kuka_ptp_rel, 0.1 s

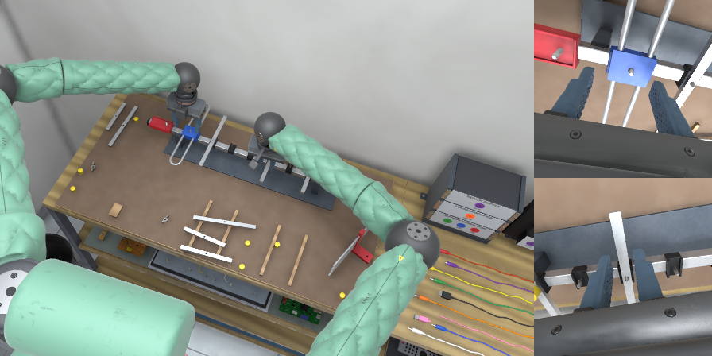R joints 81 13 -98 84 -102 77 59, 806 136 146, 6 1 -100, -25 97 0, 24. L joints 90 56 -110 93 92 -73 47, 792 423 150, -9 -1 -100, 19 -98 0, 62. Torso joints 847. Camera 48 -202 1455, 47 20 -86, 50 -86 7

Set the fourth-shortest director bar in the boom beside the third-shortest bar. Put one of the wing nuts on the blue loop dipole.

R: PTP_REL {A1 0.36, A2 0.38, A3 -0.26, A4 1.75, A5 0.39, A6 0.41, A7 -2.84}
R: GRIP(31.9)
L: PTP_REL {A1 0.07, A2 2.18, A3 0.10, A4 1.65, A5 -0.56, A6 0.18, A7 0.88}
L: GRIP(22.2)
